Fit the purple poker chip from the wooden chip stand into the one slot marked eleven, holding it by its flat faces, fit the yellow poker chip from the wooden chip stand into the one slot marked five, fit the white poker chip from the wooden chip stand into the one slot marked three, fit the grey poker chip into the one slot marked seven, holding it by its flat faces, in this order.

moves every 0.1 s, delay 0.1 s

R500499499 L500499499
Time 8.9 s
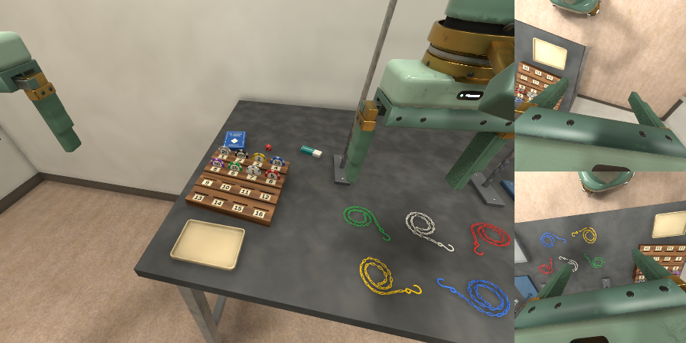C542 R545550301500600500400500509110e609505267 L425547314500600500400500510110e377512264

R500502500 L500502500
R500510501e501511505 L500509501e500508502
R500518501499500500500e503521508 L500518501499500500500e499515503
R501525502e504526510 L500525502e499516501
R500524501e504525509 L500524501e499513499
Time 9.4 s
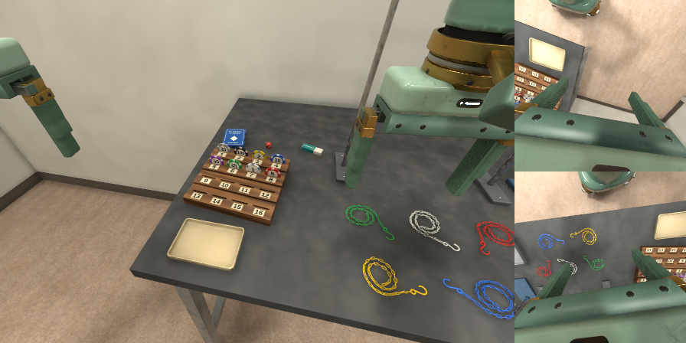C542 R545552299500600499400500509110e609505266 L425549312500600498400500510110e377510262

R500521499e504524509 L500522500e499514500
R500518499e503521508 L501522502499500500500e500517505
R500518500e503521508 L501525506498500500500e501520509
R500519499e503522508 L501528508497500500500e502522512
R500519499e503523509 L501529508496500501500e502524513
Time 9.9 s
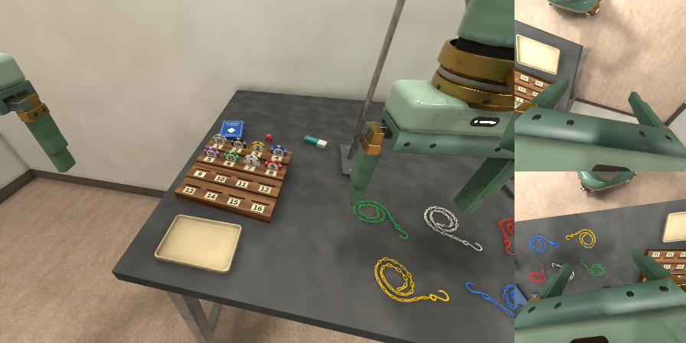C542 R544552293500600499400500509110e610507265 L424551308499600497400500510110e376508258

R500519498e503524510 L501530508496500501500e502525514
R500515498e502523509 L501526507497500500500e501524512
R500507498501500500500e501515506 L500515504e500517507
R500501497
hold
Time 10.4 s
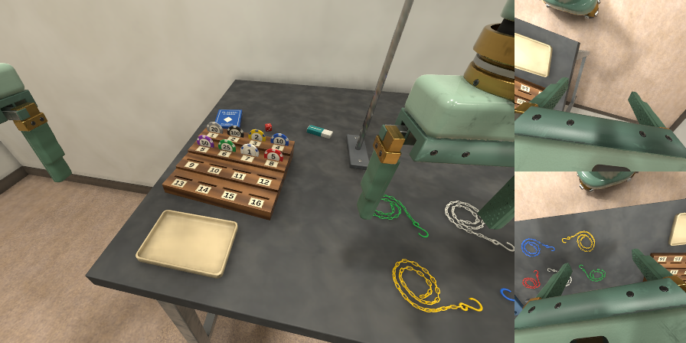C542 R544549286500600500400500509110e611507263 L424553305499600491400500510110e376509257

hold
hold
hold
L502500501500502500460
L504500503500504500460e503502507
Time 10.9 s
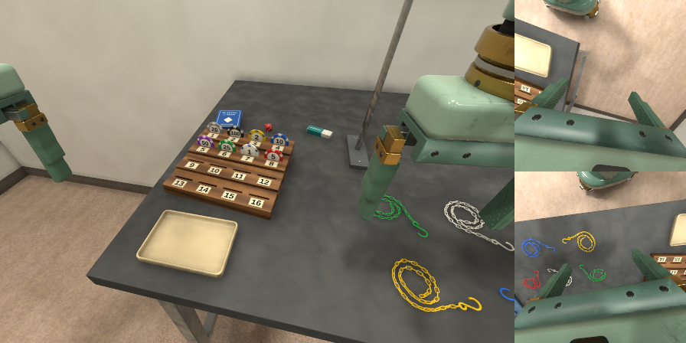C542 R544549286500600500400500509110e611507263 L424553305499600491401500510110e376510258

L508501507500508500460e504504511
L512501511500512500460e507504516
R500499499 L517500515501515499460e511504521
L520499518501517499460e513503522
L521499519501518499460e518498523
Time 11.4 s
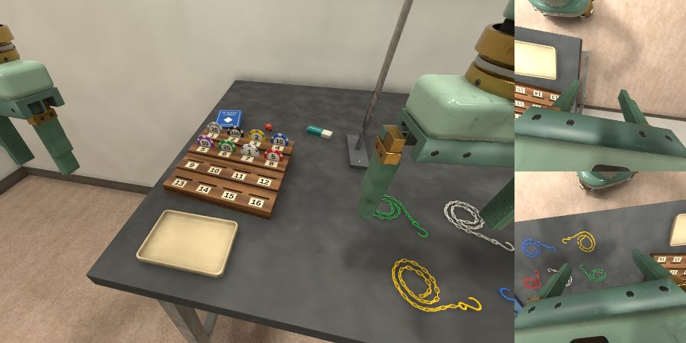C542 R544549286500600500400500509110e611507263 L430553311498600492405501530055e380511265

L522499520501519499474e519499523
L522498520501519499500e520499522
L522498521501519499500
L523497522501519499500
L523497522501519499500
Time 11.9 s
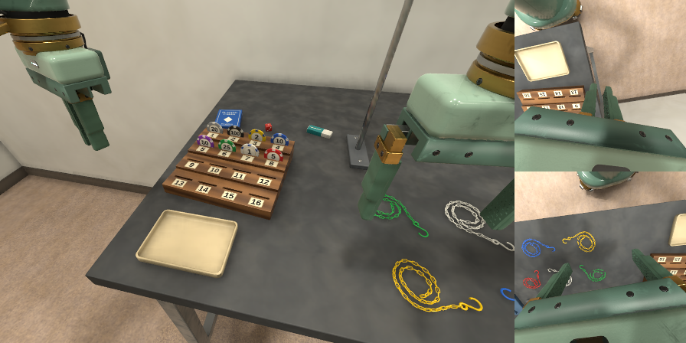C542 R544548285500600500400500509110e611507263 L442552323497600493421502562014e390510277

L523497521502519499500
L523497521502519499500
L523497521502519499500
L522498520501518499500
L521499519501518499500
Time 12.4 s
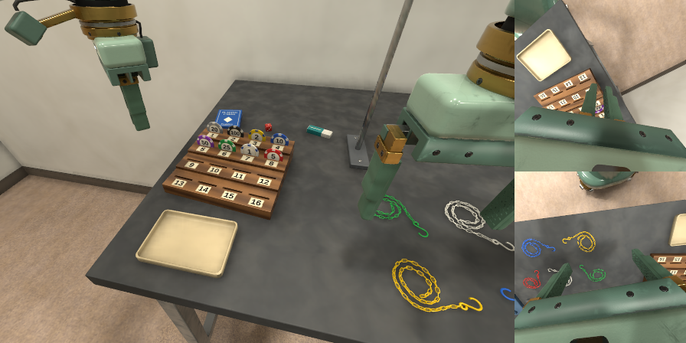C542 R544548285500600500400500509110e611507263 L455551334497600496448502585014e404511288

L520500519501519499500
L519501518502519499500
L518502517502519499500
L517503516502519499500
L515505514501519499500
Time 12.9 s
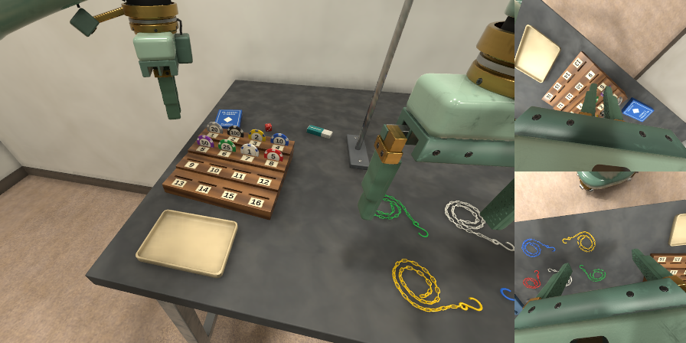C542 R544548285500600500400500509110e611507263 L465552345498600497481502598014e417515295

L513506513501519499500
L512508511502518499500
L510510509502518499500
L508510507501517499500
L505510504501514500500
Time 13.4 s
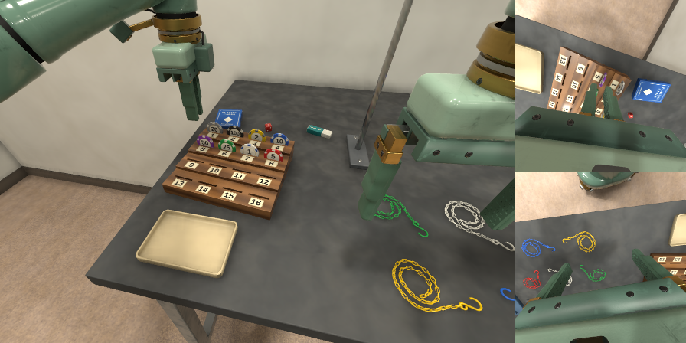C542 R544548285500600500400500509110e611507263 L472556351499600499516501599014e426522299

L503508502501510500500
L502506501501507499500
L501503501501505499500
L500501500
L500500499
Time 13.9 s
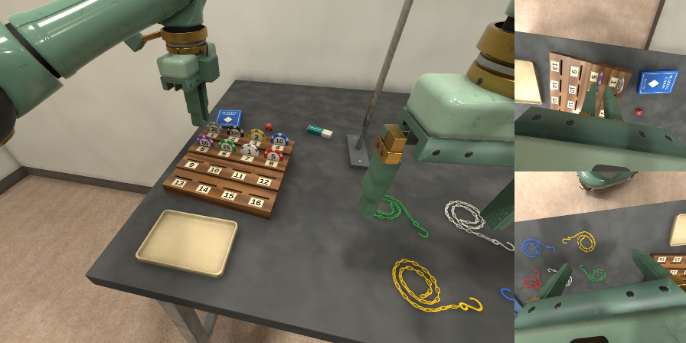C542 R544548285500600500400500509110e611507263 L473560352500600501531499595014e427526301

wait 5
L500498499
hold
hold
hold
L500504499
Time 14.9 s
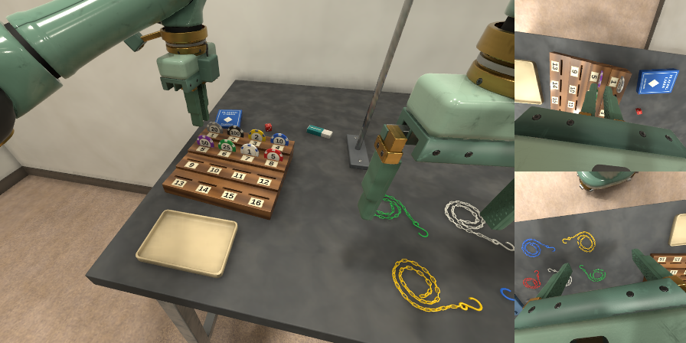C542 R544548285500600500400500509110e611507263 L473560352500600501531499595014e427526301

L501509499500500501500
L501516499
L501520499
L500521499
L499519500
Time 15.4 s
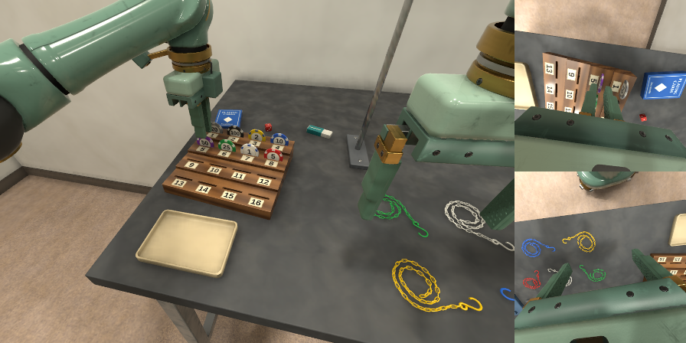C542 R544548285500600500400500509110e611507263 L474568352499600501531500595014e426530301

L500514499
L500508499
L500503499
hold
hold
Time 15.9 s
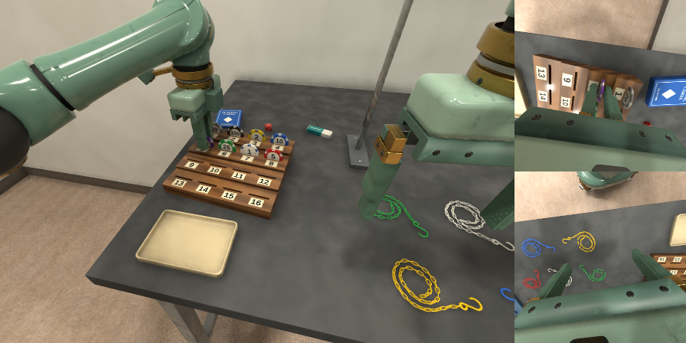C542 R544548285500600500400500509110e611507263 L474573352499600501531500595014e425535301

hold
L500499500500500500486
hold
L500499499
hold
hold
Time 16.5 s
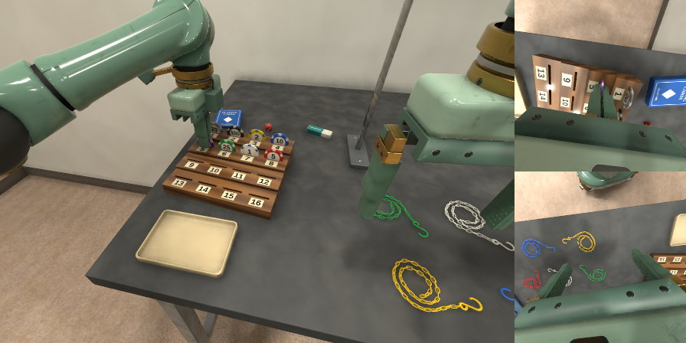C542 R544548285500600500400500509110e611507263 L474573352499600501531500595002e425535301

hold
hold
L500495499
L500490499
L500484499
L501482498
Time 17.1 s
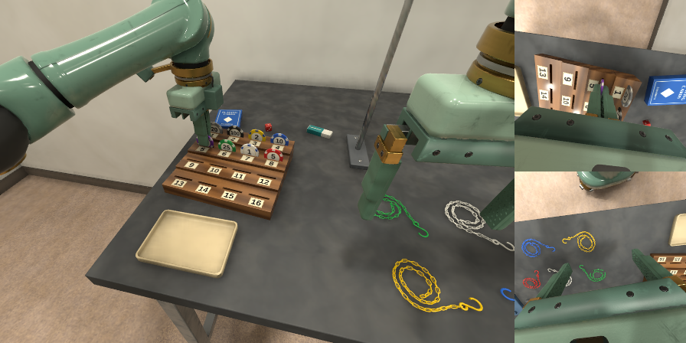C542 R544548285500600500400500509110e611507263 L474572352499600501531500595002e425534301

L507482493
L515484486
L523489478499501500500
L528495472
L530502470
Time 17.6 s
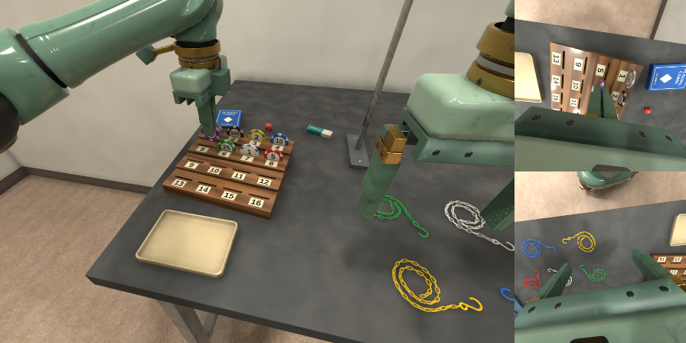C542 R544548285500600500400500509110e611507263 L480563347499600500532500595002e427527301

L529506472
L522511478
L515514484
L509513491
L504508496
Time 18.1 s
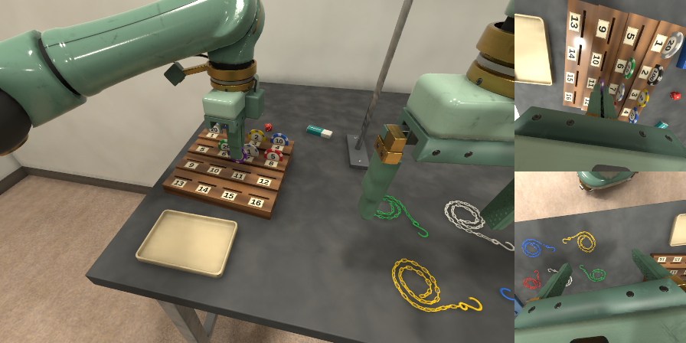C542 R544548285500600500400500509110e611507263 L493568334499600500532500595002e431528301

L501504499
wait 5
L500499499
hold
hold
L500500499
L500501499
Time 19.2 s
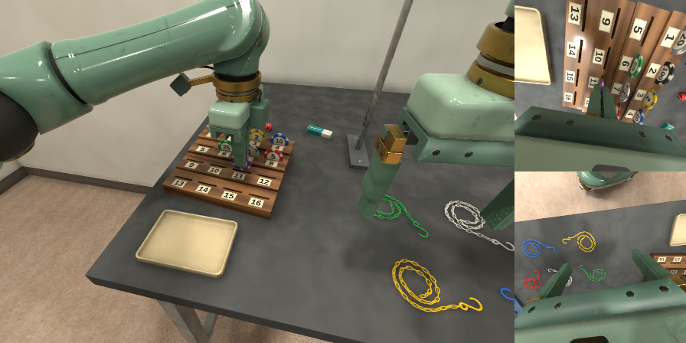C542 R544548285500600500400500509110e611507263 L494570333499600500532500595002e431529302

L499503500
L499504500
L500506499
L500507499
L500506499
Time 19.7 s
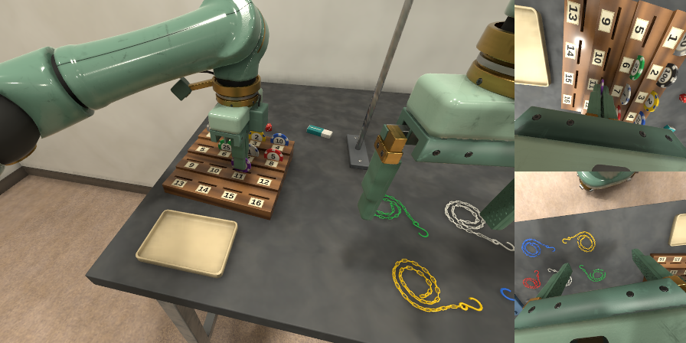C542 R544548285500600500400500509110e611507263 L494572333499600500532500595002e431531302

L500504499
hold
L500500500
hold
hold
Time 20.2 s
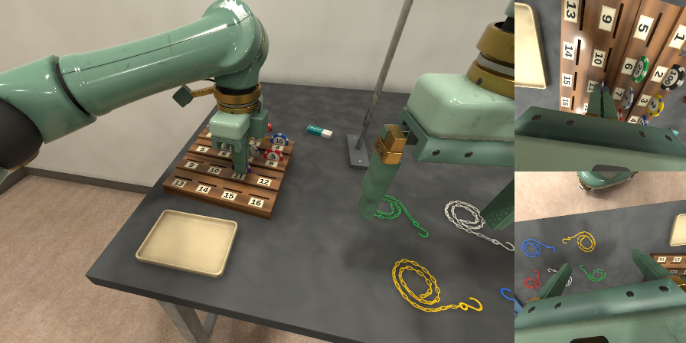C542 R544548285500600500400500509110e611507263 L494575333499600500532500595002e430532302

L500499499500500500512
hold
hold
hold
hold
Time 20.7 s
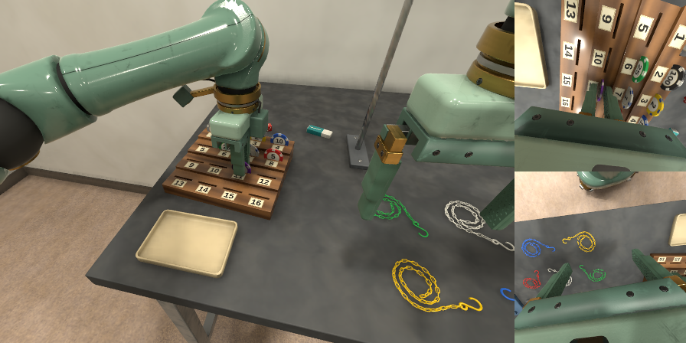C542 R544548285500600500400500509110e611507263 L494575333499600500532501595014e430532302

L500495499
L500490499
L500484499
L501481501
L503480509
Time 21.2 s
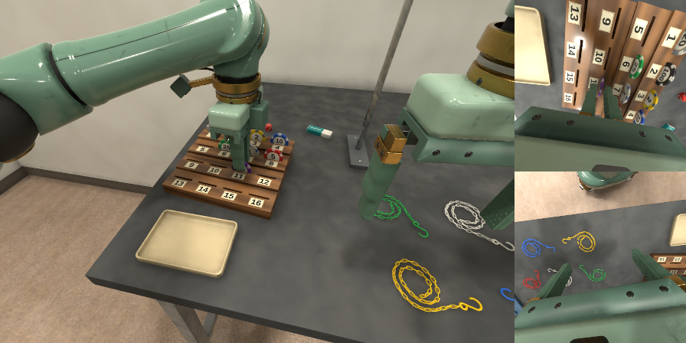C542 R544548285500600500400500509110e611507263 L494570333499600500532500595014e431530302

L506481519
L511485531
L514491539501500500500
L513498536
L510502529
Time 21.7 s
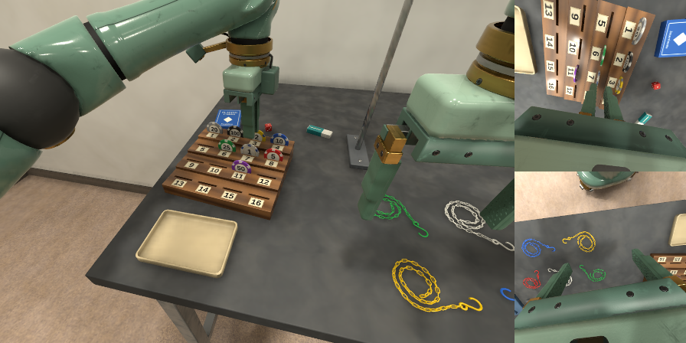C542 R544548285500600500400500509110e611507263 L499563348499600499532501595014e445525301

L506504519
L503505511
L501503505
hold
hold
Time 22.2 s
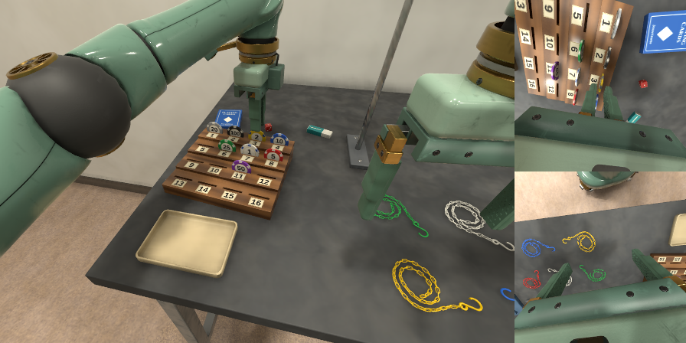C542 R544548285500600500400500509110e611507263 L501564355499600500532501595014e459526299

hold
hold
L500504500
L500509500
L499513500
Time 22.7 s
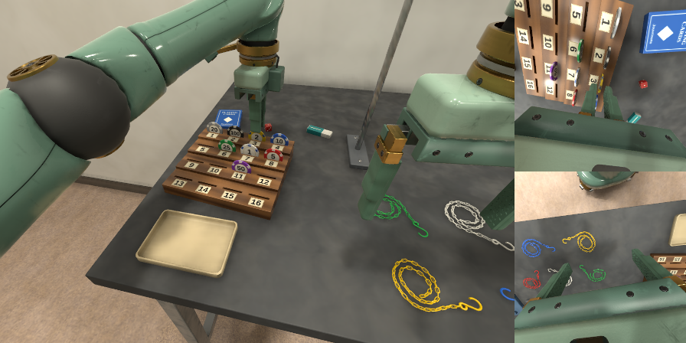C542 R544548285500600500400500509110e611507263 L501566355499600500532500595014e458526300

L499514500
L500511500
L500507500
L500504499
hold
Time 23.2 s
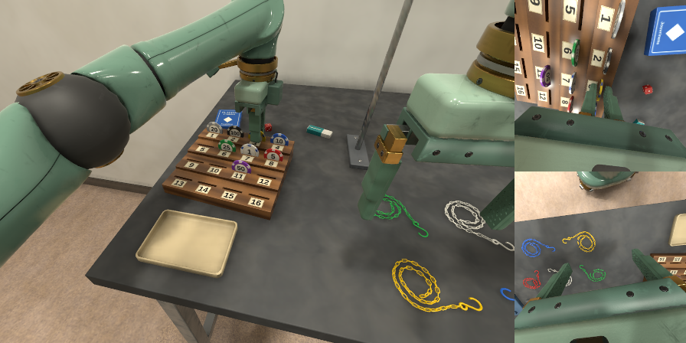C542 R544548285500600500400500509110e611507263 L501572356499600500532500595014e457530301

hold
hold
L500499499500499500486
hold
hold
hold
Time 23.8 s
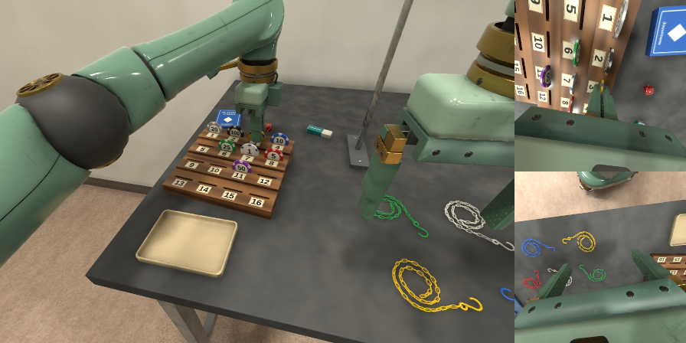C542 R544548285500600500400500509110e611507263 L501572356499600500531500595002e456531301

hold
hold
hold
hold
hold
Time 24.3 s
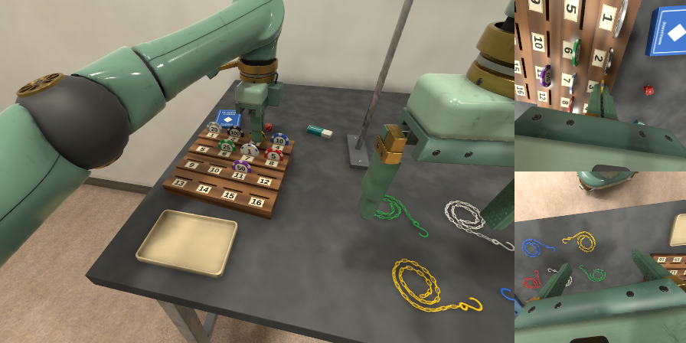C542 R544548285500600500400500509110e611507263 L501572356499600500531500595002e456531301

hold
hold
hold
hold
L500494500
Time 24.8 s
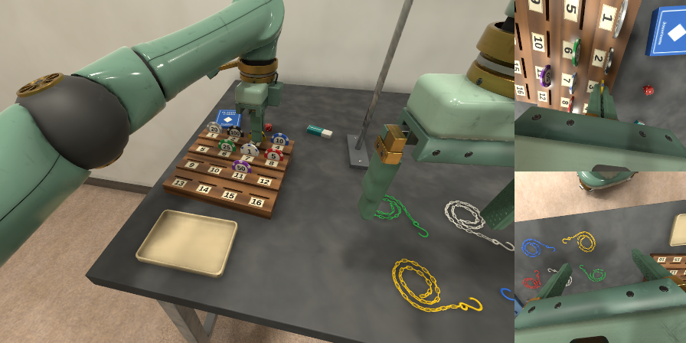C542 R544548285500600500400500509110e611507263 L501572356499600500531500595002e456531301

L500489500
L500485499
L498483499
L490482498
L481483496
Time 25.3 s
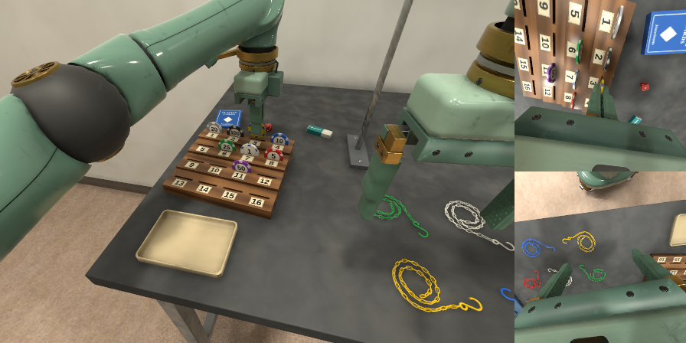C542 R544548285500600500400500509110e611507263 L501567356499600500531500595002e458527300

L469488495
L460495495
L457502495
L460507494
L469511495
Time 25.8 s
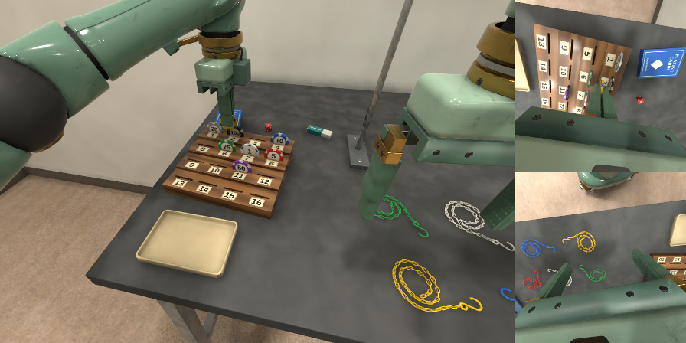C542 R544548285500600500400500509110e611507263 L484562354499600501531499595002e438527302

L478514497
L488512498
L494508499
L498504499
hold
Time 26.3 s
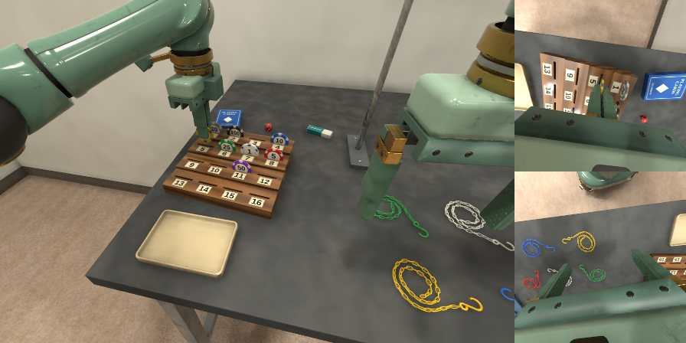C542 R544548285500600500400500509110e611507263 L474568352499600500531500595002e427531301

hold
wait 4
L500501499
L500502499
L500504499
L500505499
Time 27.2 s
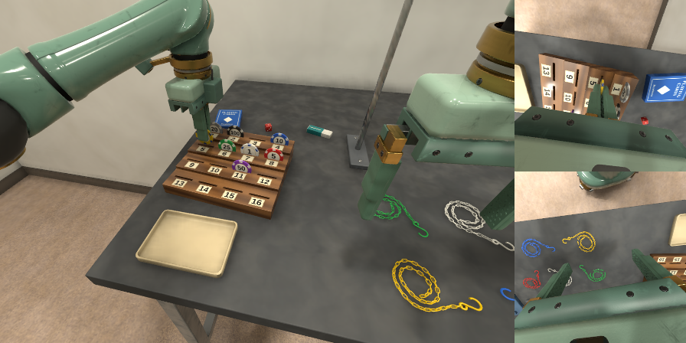C542 R544548285500600500400500509110e611507263 L474569352499600500531500595002e426532301

L500506499
L500506499
L500505500
L500504500
hold
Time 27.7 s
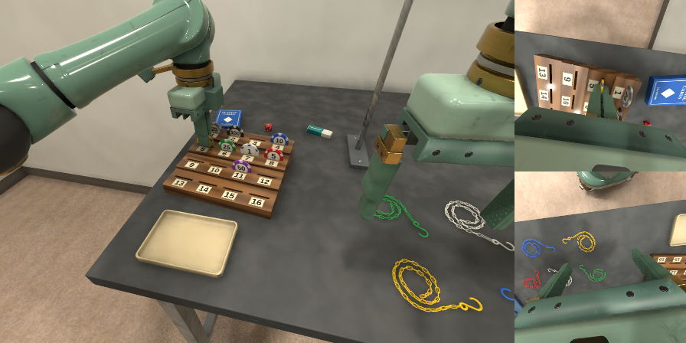C542 R544548285500600500400500509110e611507263 L474573352499600500531500595002e426534301

hold
hold
hold
L499500499500500500512
hold
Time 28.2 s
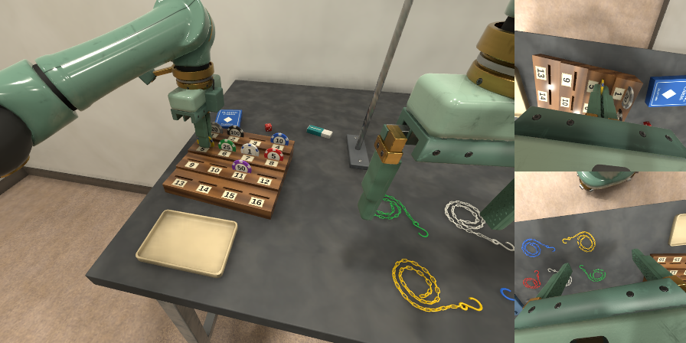C542 R544548285500600500400500509110e611507263 L474573352499600500531500595002e426535302

L500499499
hold
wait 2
L500494500
L500489499
L500484499
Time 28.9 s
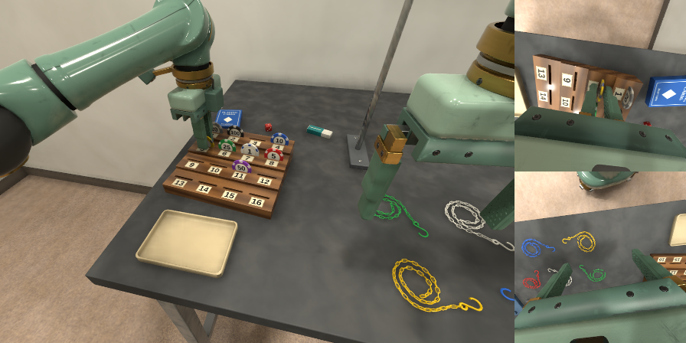C542 R544548285500600500400500509110e611507263 L474573352499600500531500595014e426534301

L502481499
L512483495
L524487491
L535493488
L541497486
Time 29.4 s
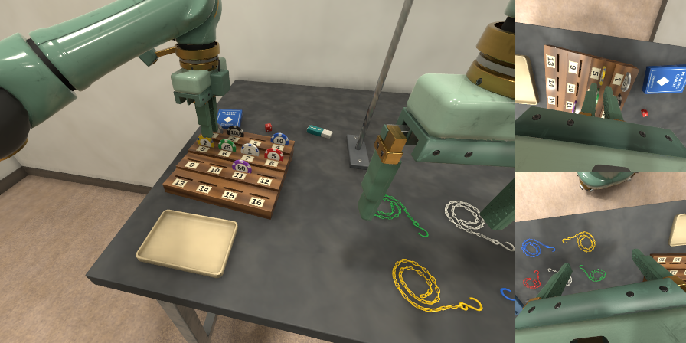C542 R544548285500600500400500509110e611507263 L479565350499600500531500595014e430528302

L538500486
L531502489
L520504493
L511505496
hold
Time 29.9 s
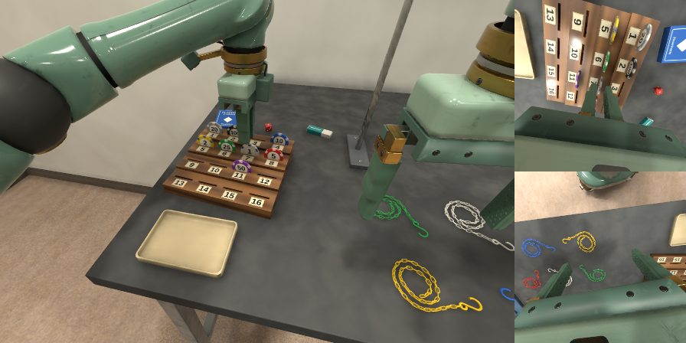C542 R544548285500600500400500509110e611507263 L497565345499600500531500595014e441527302

hold
L500499499
hold
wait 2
L500504500
L500508500
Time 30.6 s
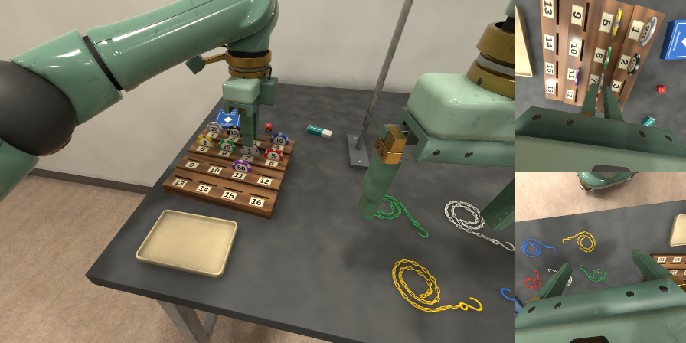C542 R544548285500600500400500509110e611507263 L498566344499600500531500595014e442528302

L500512500
L500513500
L500511499
L499508499
hold
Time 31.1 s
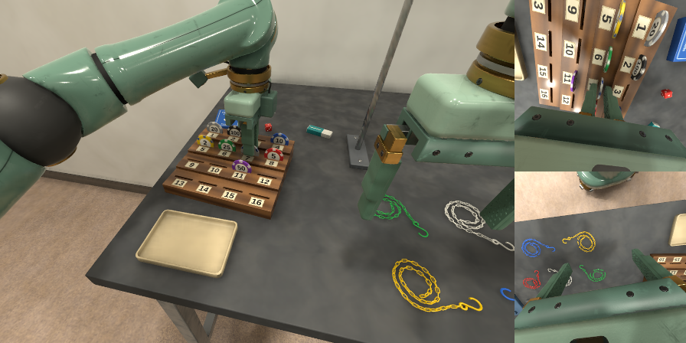C542 R544548285500600500400500509110e611507263 L498572345499600500531500595014e441532303

L500501499
hold
hold
L500499500500500500486
hold
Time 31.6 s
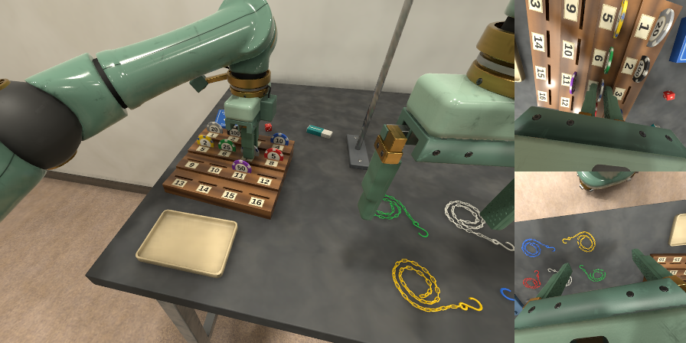C542 R544548285500600500400500509110e611507263 L498574344499600500531500595014e441533303

hold
hold
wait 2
L500495499
L500490499
L500485499
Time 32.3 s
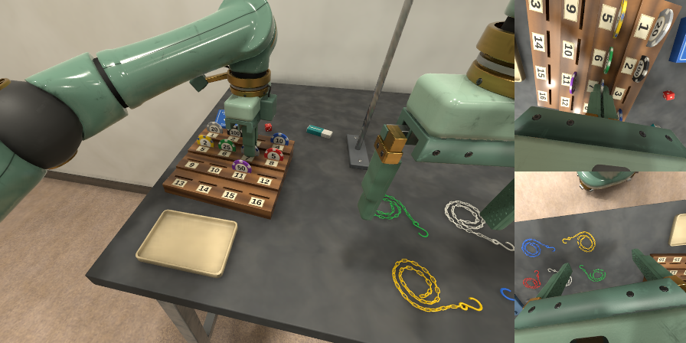C542 R544548285500600500400500509110e611507263 L498573344499600500531500595002e441532303

L501482501
L503486510
L506491519
L508497522
L507500520
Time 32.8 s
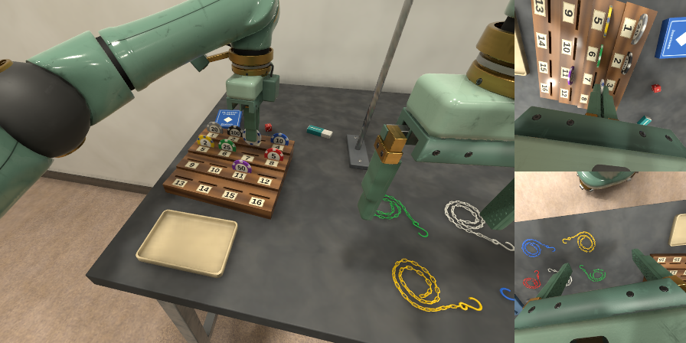C542 R544548285500600500400500509110e611507263 L499566349499600499531501595002e448528302

L505503514
L502504508
hold
hold
hold
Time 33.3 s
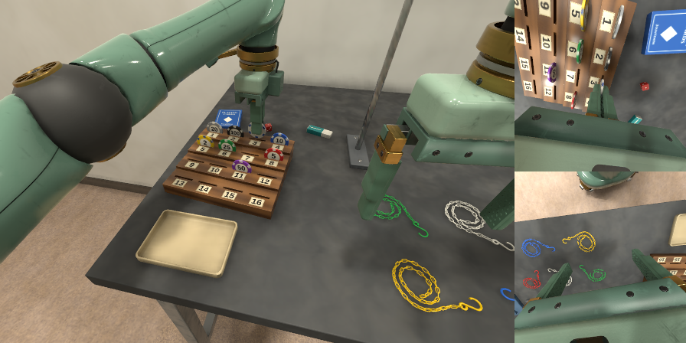C542 R544548285500600500400500509110e611507263 L501567356499600500531501595002e458528300

hold
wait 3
L500501500
L501503500
L501504500
L500504500
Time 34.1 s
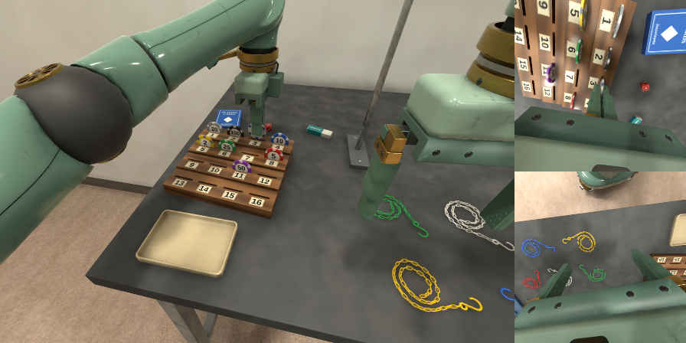C542 R544548285500600500400500509110e611507263 L501568356499600500531501595002e458528300

L499505499
L499508500
L500506500
L500504499
hold
